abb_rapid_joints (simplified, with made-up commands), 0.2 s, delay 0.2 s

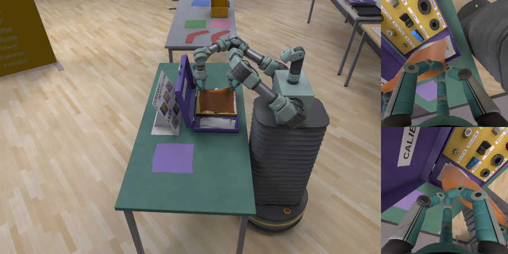R joints 119 24 -110 77 -98 108 13, 558 -159 281, 0 0 -100, -100 0 0, 0, tips 0 0 146, 14 7 139, 0 9 147. L joints 127 -10 -100 89 -79 92 -116, 348 -160 283, 0 0 -100, -100 0 0, 0, tips 0 0 146, 13 -5 139, -1 -9 147. Torso joints 332. Base. Camera 479 1449 1354, 7 -75 -66, -100 -7 -4
T_ROB_R: MoveAbsJ [118.6,24.2,-109.9,77.2,-98.2,108.3,13.3], v10, fine, tool0;
T_ROB_R: g_MoveTo 0.2;
T_ROB_R: Set_thumb [0.0,-0.3,146.0];
T_ROB_R: Set_index [13.6,6.8,139.3];
T_ROB_R: Set_middle [0.5,8.8,147.5];
T_ROB_L: MoveAbsJ [127.5,-10.2,-99.6,88.9,-79.4,91.5,-115.7], v10, fine, tool0;
T_ROB_L: g_MoveTo 0.0;
T_ROB_L: Set_thumb [0.0,-0.1,146.2];
T_ROB_L: Set_index [13.1,-5.2,139.1];
T_ROB_L: Set_middle [-0.6,-9.3,147.2];
Set_torso [331.6];
Set_base [0.0,0.0,0.0];

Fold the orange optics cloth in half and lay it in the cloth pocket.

T_ROB_R: MoveAbsJ [118.6,24.2,-109.9,77.3,-98.2,108.3,13.4], v40, fine, tool0;
T_ROB_R: g_MoveTo 29.2;
T_ROB_R: Set_thumb [0.0,27.6,124.7];
T_ROB_R: Set_index [-1.4,-1.1,130.4];
T_ROB_R: Set_middle [33.8,-19.2,110.8];
T_ROB_L: MoveAbsJ [127.5,-10.0,-99.5,89.1,-79.4,91.4,-115.6], v30, fine, tool0;
T_ROB_L: g_MoveTo 28.7;
T_ROB_L: Set_thumb [0.0,-28.5,123.9];
T_ROB_L: Set_index [-1.5,1.1,130.7];
T_ROB_L: Set_middle [32.5,18.9,111.0];
Set_base [0.0,-13.1,-0.1];
